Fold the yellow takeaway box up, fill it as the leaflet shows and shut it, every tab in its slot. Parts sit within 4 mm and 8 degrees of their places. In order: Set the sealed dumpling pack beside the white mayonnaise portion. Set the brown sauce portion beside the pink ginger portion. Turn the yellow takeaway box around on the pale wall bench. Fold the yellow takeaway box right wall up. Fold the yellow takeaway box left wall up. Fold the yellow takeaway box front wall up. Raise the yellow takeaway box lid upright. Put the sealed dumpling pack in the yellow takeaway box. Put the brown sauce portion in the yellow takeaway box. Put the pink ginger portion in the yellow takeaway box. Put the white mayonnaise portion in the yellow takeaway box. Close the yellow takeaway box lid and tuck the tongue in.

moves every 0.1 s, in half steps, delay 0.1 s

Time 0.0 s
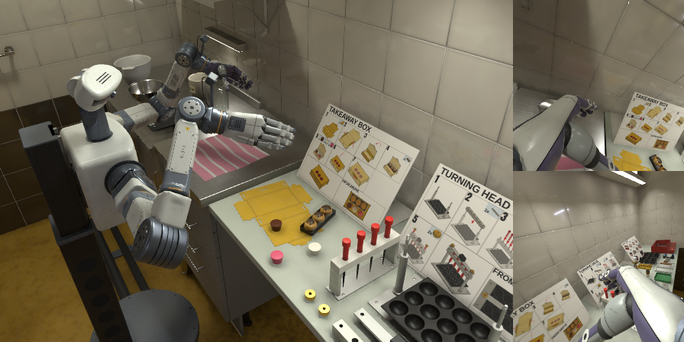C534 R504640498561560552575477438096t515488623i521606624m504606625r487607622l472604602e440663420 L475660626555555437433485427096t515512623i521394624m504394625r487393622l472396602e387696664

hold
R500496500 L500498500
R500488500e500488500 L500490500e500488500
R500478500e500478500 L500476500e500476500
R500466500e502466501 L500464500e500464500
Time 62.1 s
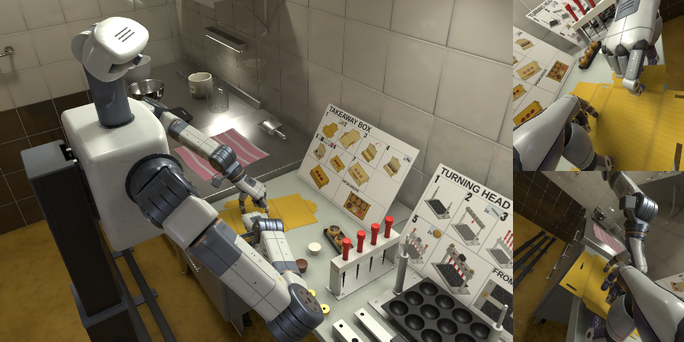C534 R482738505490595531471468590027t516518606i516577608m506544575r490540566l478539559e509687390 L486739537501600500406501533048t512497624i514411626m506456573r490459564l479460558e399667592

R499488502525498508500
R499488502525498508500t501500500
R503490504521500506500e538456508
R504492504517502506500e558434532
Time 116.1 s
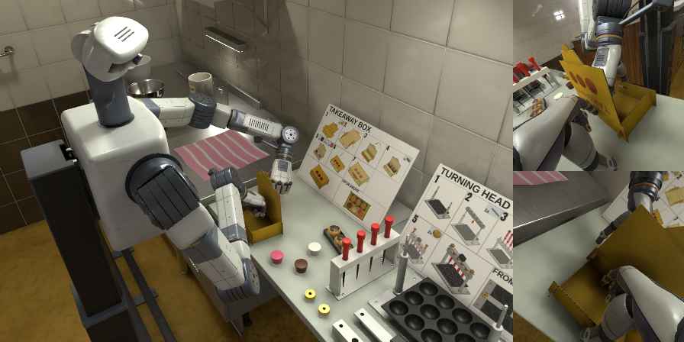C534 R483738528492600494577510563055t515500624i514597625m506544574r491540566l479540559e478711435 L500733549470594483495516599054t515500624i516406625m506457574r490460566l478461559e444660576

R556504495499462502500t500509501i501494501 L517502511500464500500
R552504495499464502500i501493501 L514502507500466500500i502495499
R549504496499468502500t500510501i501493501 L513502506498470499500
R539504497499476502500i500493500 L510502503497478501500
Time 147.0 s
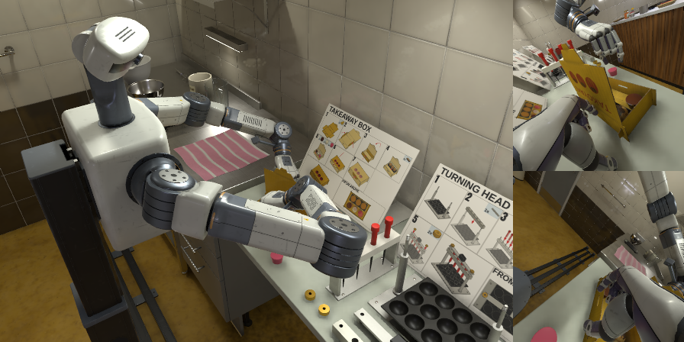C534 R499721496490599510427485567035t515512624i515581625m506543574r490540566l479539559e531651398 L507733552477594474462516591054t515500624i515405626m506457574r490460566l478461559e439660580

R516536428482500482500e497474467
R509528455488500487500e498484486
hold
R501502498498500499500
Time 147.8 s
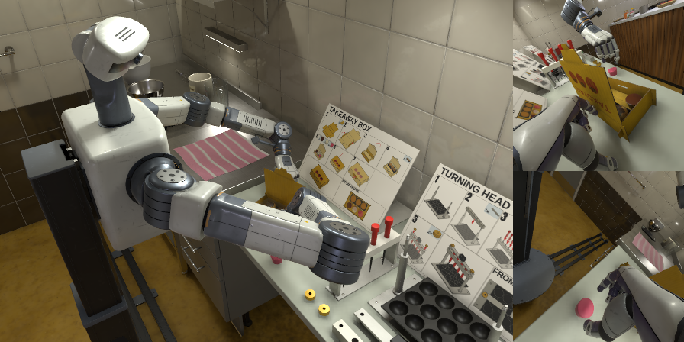C534 R502726483500600500426500568035t515512624i515581625m506543574r490540566l479539559e531648394 L507733552477594474462516591054t515500624i515405626m506457574r490460566l478461559e439660580

R501556498
R500542500 L500500500
R498524499
hold
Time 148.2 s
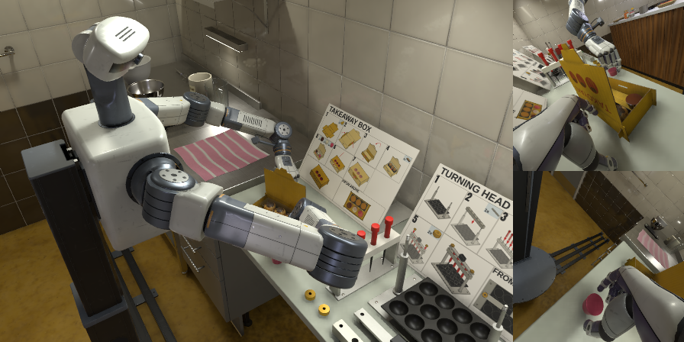C534 R502736483500600500426500568035t515512624i515581625m506543574r490540566l479539559e530653396 L507733552477594474462516591054t515500624i515405626m506457574r490460566l478461559e439660580

R500502500
hold
hold
Rt500514500i500488500
hold
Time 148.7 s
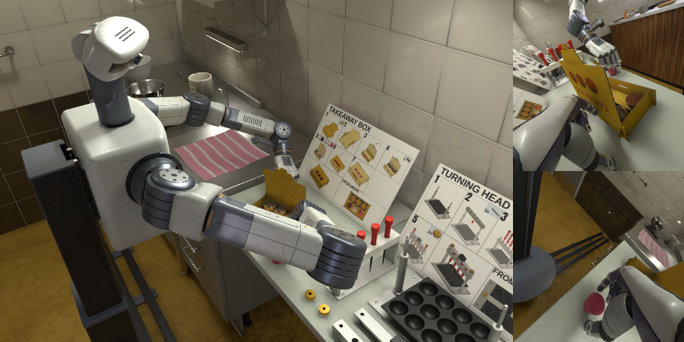C534 R503736483500600500426500568035t515512624i515581625m506543574r490540566l479539559e530653396 L507733552477594474462516591054t515500624i515405626m506457574r490460566l478461559e439660580

Rt500512500i500488500
Rt500503499i500497499r500500499
Rt501506498i501493498m500500497r500500497l500500498
hold
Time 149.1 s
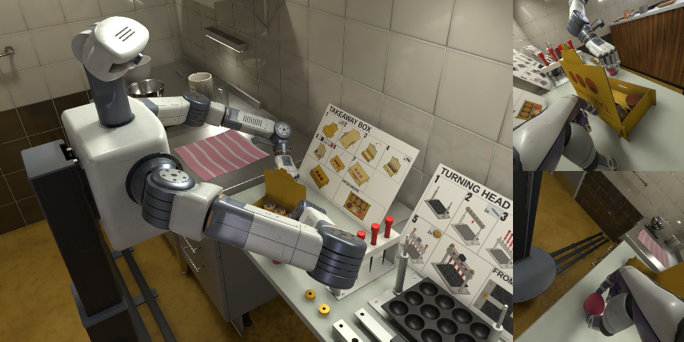C534 R502736483500600500426500568021t515522625i515572625m506543574r490540566l479539559e530653396 L507733552477594474462516591054t515500624i515405626m506457574r490460566l478461559e439660580

R500494500t501508499i501493499m500500497r500500497l501500497
R500482500m500500497r500500497
R500478500m500500497r500500497l501501498
Rt500507499m500500497r500500497l500500498
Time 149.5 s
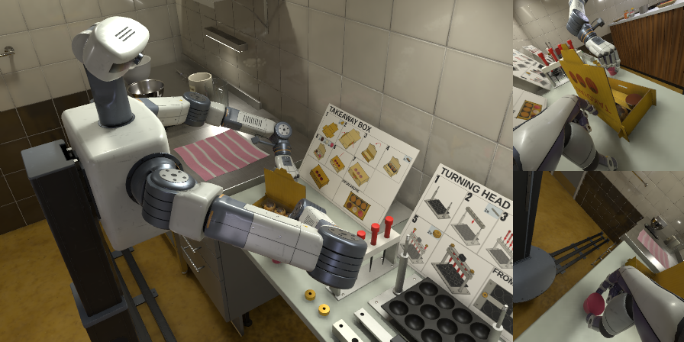C534 R502734483500600500426500568020t515523624i515572625m506544569r490540562l479539556e530652395 L507733552477594474462516591054t515500624i515405626m506457574r490460566l478461559e439660580

R500496500
Ri501492499m500500497r500501498l500501498
hold
R500494504
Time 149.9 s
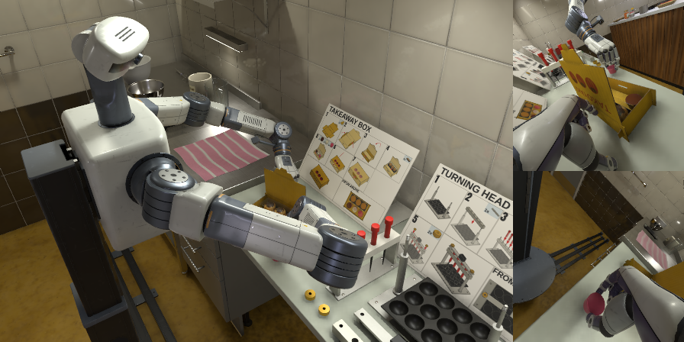C534 R502733483500600500426500568020t515523624i515572625m506544567r490540560l479540554e530652395 L507733552477594474462516591054t515500624i515405626m506457574r490460566l478461559e439660580

R502470528m500501499r499501499l500501499
R503442555e518474545
R505430579
R504436589r500501499
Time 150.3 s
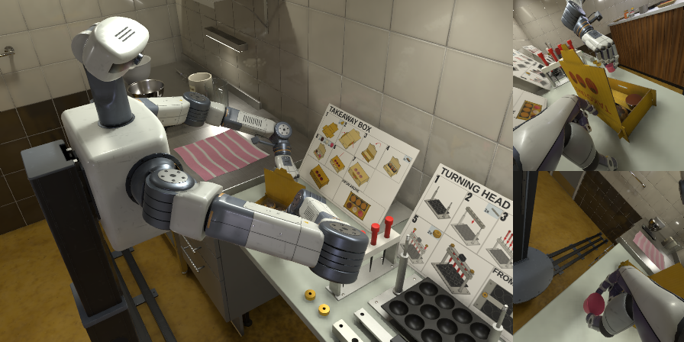C534 R503726490500600501426500568020t515523624i515572625m506544565r490541558l478541552e533648402 L507733552477594474462516591054t515500624i515405626m506457574r490460566l478461559e439660580

R505446597
R505458597
R506490590e503502591
R505520579
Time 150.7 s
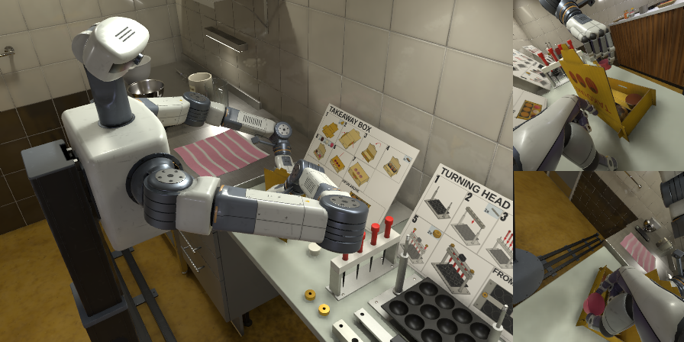C534 R504717508500600500426500568020t515523624i515572625m506545565r490542558l478541552e535647419 L507733552477594474462516591054t515500624i515405626m506457574r490460566l478461559e439660580

R503526551
hold
hold
hold
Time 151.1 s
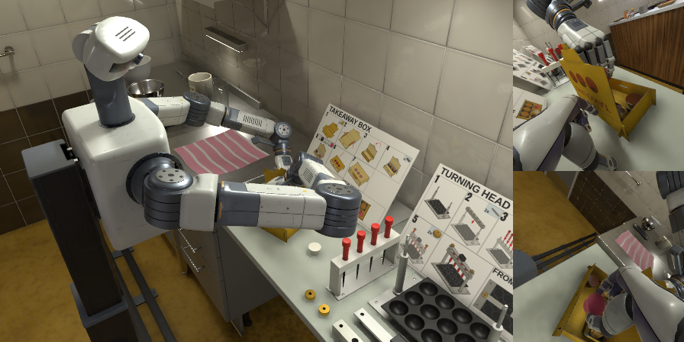C534 R504720517500600500426500568020t515523624i515572625m506545565r490542558l478541552e534649425 L507733553477594474462516591054t515500624i515405626m506457574r490460566l478461559e439660580

hold
hold
R499524502
R500544500
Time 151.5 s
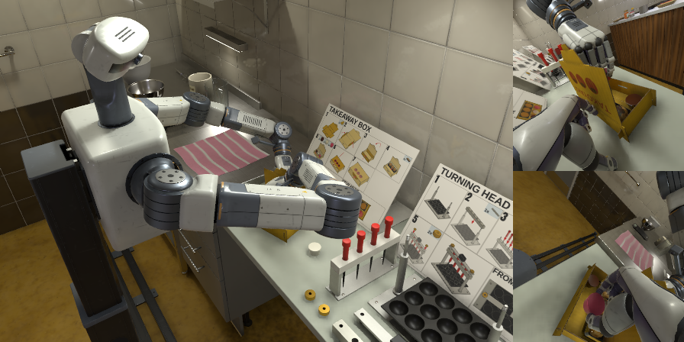C534 R504720517500600500426500568020t515523624i515572625m506545565r490542558l478541552e534650425 L507733552477594474462516591054t515500624i515405626m506457574r490460566l478461559e439660580

R498556499
R500550500
R500544500
R500538500e495516509
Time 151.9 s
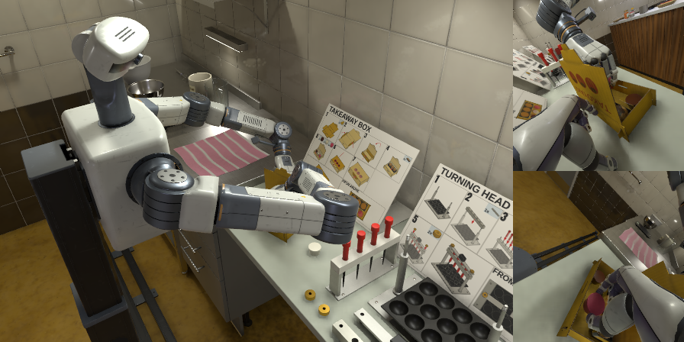C534 R504730517500600500426500568020t515523624i515572625m506545565r490542558l478541552e532656426 L507733552477594474462516591054t515500624i515405626m506457574r490460566l478461559e439660580

R500530500
R500522500
R500512500
hold
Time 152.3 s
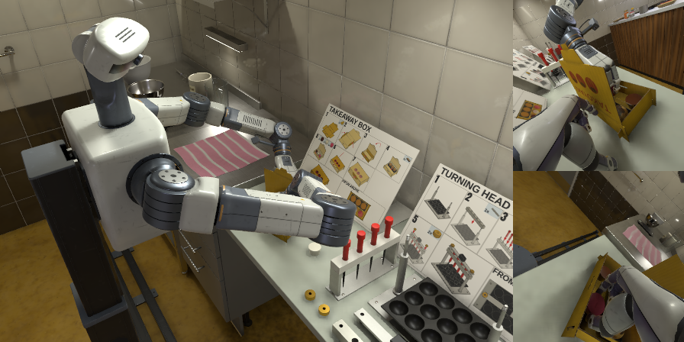C534 R504736517500600500426500568020t515523624i515572625m506545565r490542558l478541552e532658427 L507733552477594474462516591054t515500624i515405626m506457574r490460566l478461559e439660580

hold
hold
Rt501504499i500496499
Rt499500500i500499500
Rt500498500i500502500
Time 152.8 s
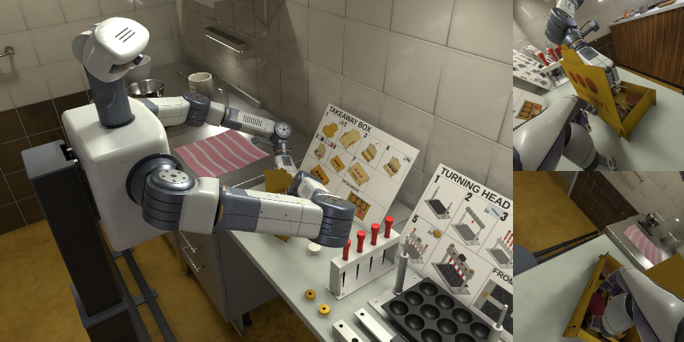C534 R504736517500600500426500568021t515522624i515572625m506545565r490542558l478541552e532658427 L507733552477594474462516591054t515500624i515405626m506457574r490460566l478461559e439660580

Rt500497500i500504500
hold
Rt500498500
Rm500499505r500500503l500499503
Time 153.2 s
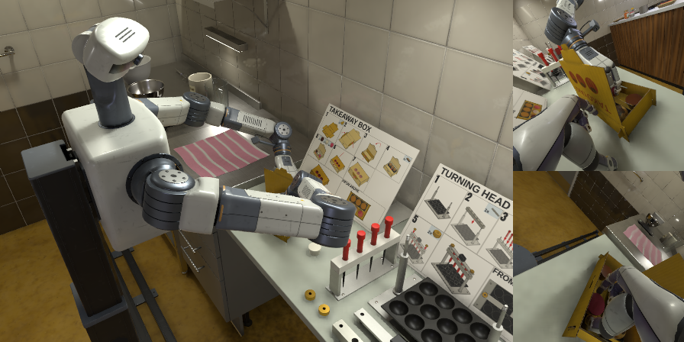C534 R504736517500600500426500568026t515519624i515576625m506545565r490542558l478541552e532658427 L507733552477594474462516591054t515500624i515405626m506457574r490460566l478461559e439660580

Rm500499507r500500504
R500500500495500493500i500499500m500499507r500499503l500500503
R498496499488500483500m500500505r500500502l501499504
R497492501481500475500r500500502l501498503
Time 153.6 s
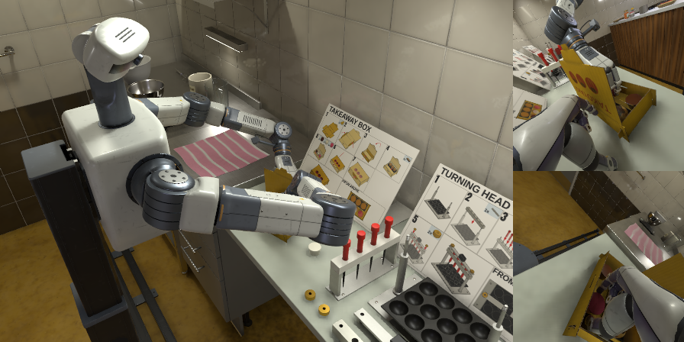C534 R504736516505600497426505568026t515518624i515575625m506543572r490541561l478541556e532655429 L507733552477594474462516591054t515500624i515405626m506457574r490460566l478461559e439660580

R497492501479500471500r500500502l501499503
R500492500480500470500r500500502
R501492498480502470500r500500502l500500501
R502492496480502470500e494450557
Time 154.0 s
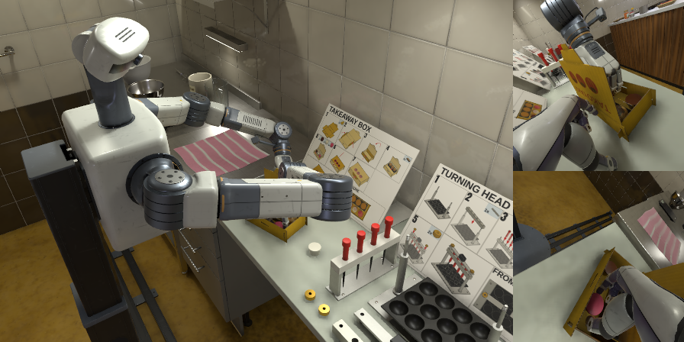C534 R505734516522596485429526566026t515518624i515575625m506543574r490542564l479539559e532649436 L507733552477594474462516591054t515500624i515405626m506457574r490460566l478461559e439660580

R502494496480502470500r500499501e490456555
R502494496480502470500r500499501
R499496497480502470500
R499496497484502474500m500500501r500499501e484490546
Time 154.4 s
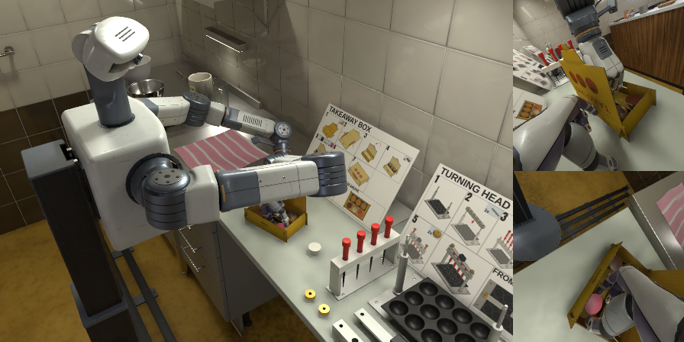C534 R506733514540587472438548562026t515518624i515575625m506543574r490541565l479539559e531641447 L507733552477594474462516591054t515500624i515405626m506457574r490460566l478461559e439660580

R500498500
R499498502
R495494506e498512499
R493478505503500504500e505508487
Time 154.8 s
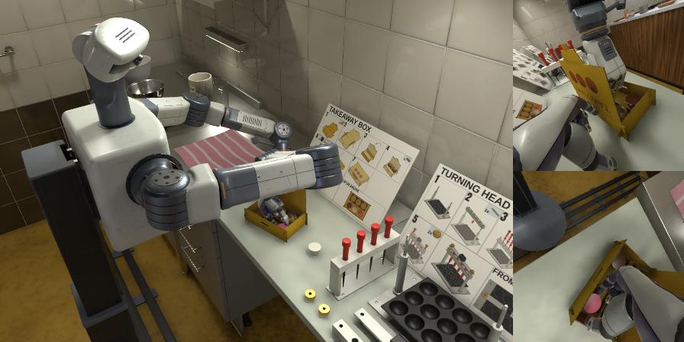C534 R506732515547582467443557559026t515518624i515575625m506543574r490540566l479539559e529640453 L507733552477594474462516591054t515500624i515405626m506457574r490460566l478461559e439660580

R496454503507498513500e514490469
R503432499512498520500
R505422498514498521500
R504440497512498517500
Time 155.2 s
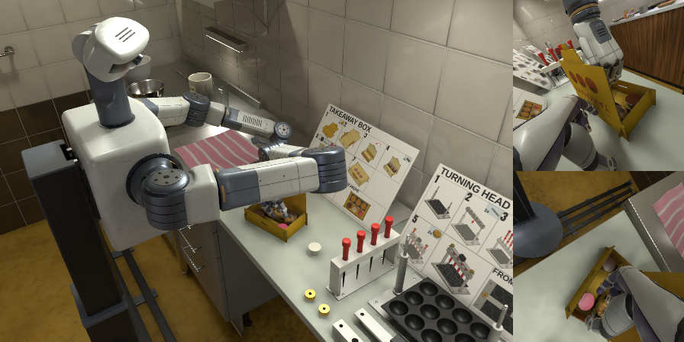C534 R505723515540587472438548562026t515518624i515575625m506543574r490540566l479539559e531638447 L507733553477594474462516591054t515500624i515405626m506457574r490460566l478461559e439660580

R503468499
R500492500
hold
hold
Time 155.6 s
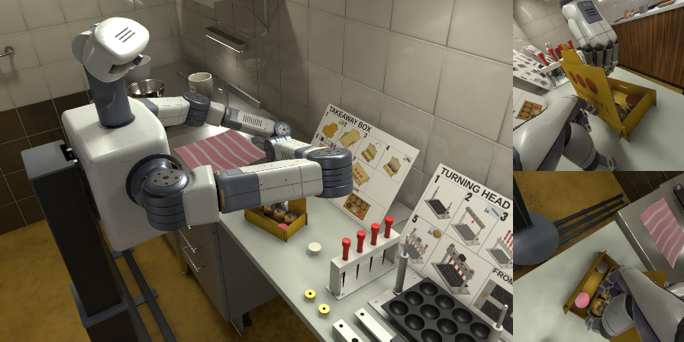C534 R506717515535590476435542563026t515518624i515575625m506543574r490540566l479539559e533636441 L507733552477594474462516591054t515500624i515405626m506457574r490460566l478461559e439660580

R522506478506510510500t500494500i500506500
R547510456513520518500
R566512437518526522500
R569510434519524521500e508518381
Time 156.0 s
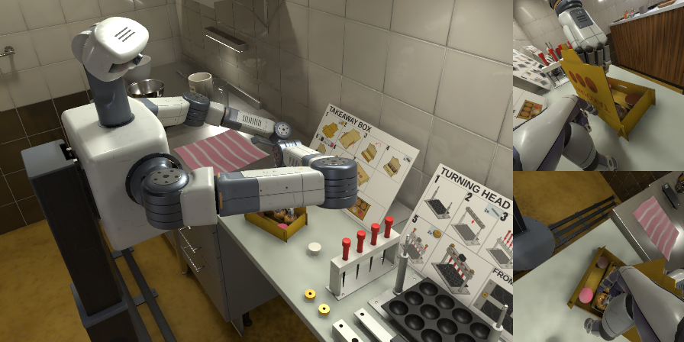C534 R512719509524595479439532572034t514513624i515581625m506543575r490540566l479539559e535639428 L507733552477594474462516591054t515500624i515405626m506457574r490460566l478461559e439660580

R566510435518524518500e500516388
R565510439520526519500e492520391
R557512444520526519500e486526399
R556516447521524517500e482524410
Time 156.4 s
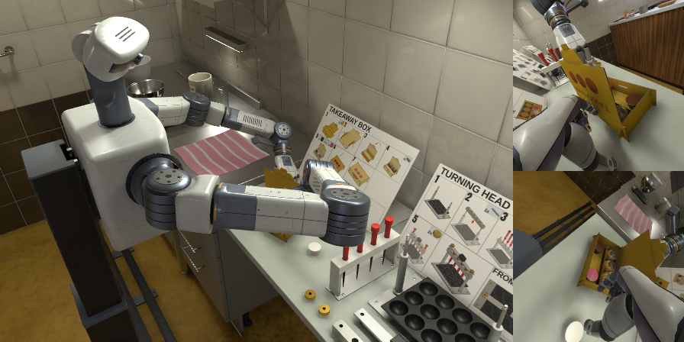C534 R524721497509599489449514585034t514513624i515581625m506543575r490540566l479539559e534643406 L507733552478594474462516591054t515500624i515405626m506457574r490460566l478461559e439660580

R548528455520522514500
R538534465517520511500
R522528480510514507500
R508512493
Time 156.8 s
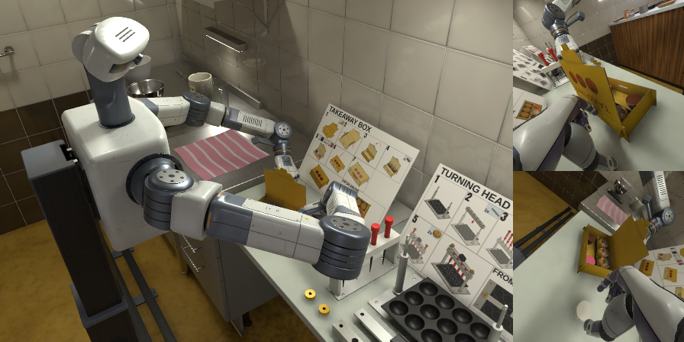C534 R531726491501600499459501591034t514513624i515581625m506543575r490540566l479539559e531647396 L507733552477594474462516591054t515500624i515405626m506457574r490460566l478461559e439660580

R500502500502500501500
hold
hold
hold
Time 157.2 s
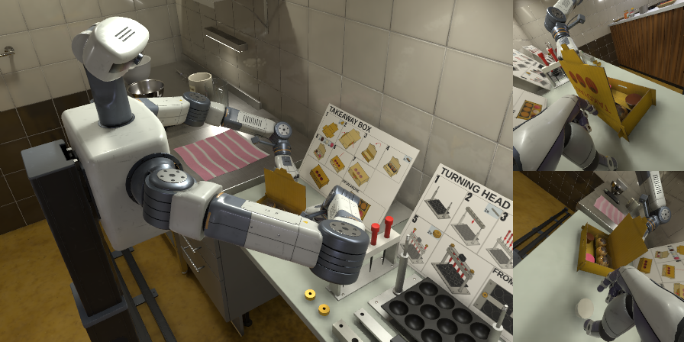C534 R531726490500600500460500592034t514513624i515581625m506543575r490540566l479539559e531648394 L507733552477594474462516591054t515500624i515405626m506457574r490460566l478461559e439660580

R500526500
R500548500
R498556499
R500542500
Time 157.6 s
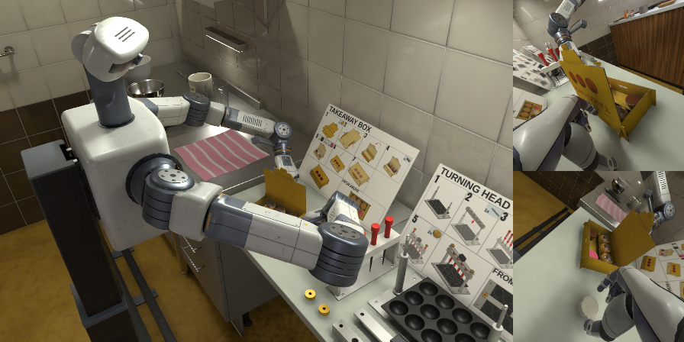C534 R531732490500600500460500592034t514513624i515581625m506543575r490540566l479539559e530651395 L507733552477594474462516591054t515500624i515405626m506457574r490460566l478461559e439660580

R500524500
hold
hold
hold
Rt501514500i500488500
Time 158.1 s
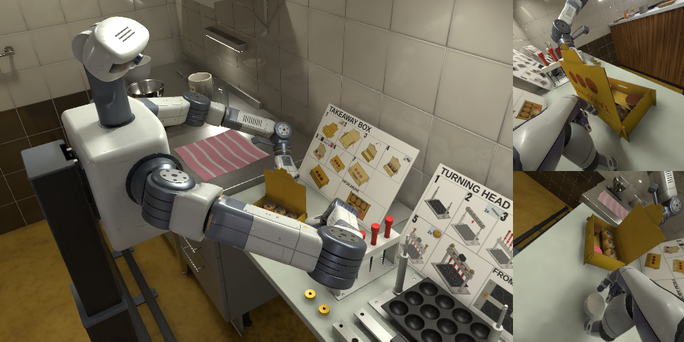C534 R531736490500600500460500592034t514513624i515581625m506543575r490540566l479539559e530654397 L507733552477594474462516591054t515500624i515405626m506457574r490460566l478461559e439660580

hold
Ri500488500
Rt500503499i500497499m500500499
Rt500506498i501493498m500500497r500500497l500500498
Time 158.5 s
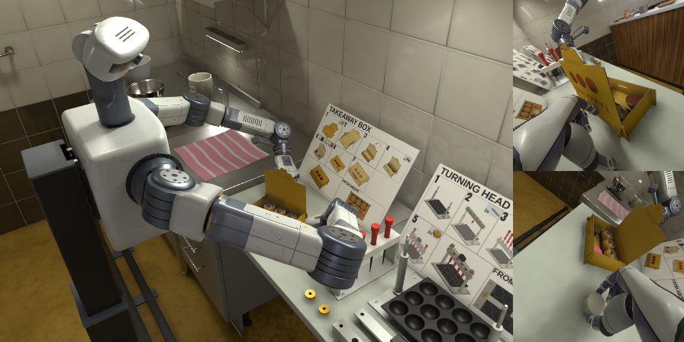C534 R531736490500600500460500592021t515522625i515573626m506543574r490540566l479539559e530654397 L507733552477594474462516591054t515500624i515405626m506457574r490460566l478461559e439660580

Rl501500497
R500494500t500508499i501492499m500500497r500500497
R500482500m500500497r500500497l501501497
R500478500
